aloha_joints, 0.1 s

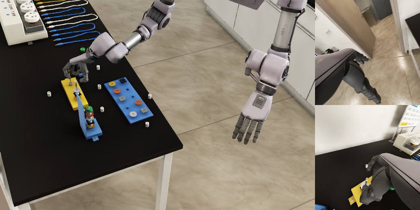R joints 4 16 85 -18 -65 100, 510 -466 133, 42 11 -90, 10 -99 -7, 27, tips 15 18 109, 24 76 110, 5 44 74, -11 40 66, -27 38 59. L joints 13 7 122 7 -98 4, 494 296 315, 0 0 -100, -100 0 0, 96, tips 15 12 123, 26 -105 124, 5 -106 125, -16 -106 122, -40 -102 103. Torso joints 613. Base. Camera 1436 496 1285, -62 -36 -70, -55 83 5
[0.231, 0.127, 2.133, 0.118, -1.714, 0.069, 1.00, 0.015, 0.012, 0.123, 0.026, -0.105, 0.124, 0.005, -0.106, 0.125, -0.016, -0.106, 0.122, -0.040, -0.102, 0.103, 0.077, 0.273, 1.480, -0.314, -1.136, 1.746, 0.28, 0.015, 0.018, 0.109, 0.024, 0.076, 0.110, 0.005, 0.044, 0.074, -0.011, 0.040, 0.066, -0.027, 0.038, 0.059, 0.613, 0.000, 0.000, 0.000]

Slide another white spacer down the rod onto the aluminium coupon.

[0.229, 0.128, 2.135, 0.118, -1.715, 0.069, 1.00, 0.015, 0.012, 0.123, 0.026, -0.105, 0.124, 0.005, -0.106, 0.125, -0.016, -0.106, 0.122, -0.040, -0.102, 0.103, -0.043, 0.263, 1.667, -0.268, -1.156, 1.639, 0.20, 0.015, 0.023, 0.109, 0.023, 0.071, 0.110, 0.005, 0.044, 0.074, -0.011, 0.040, 0.065, -0.027, 0.038, 0.059, 0.613, 0.000, 0.000, 0.000]
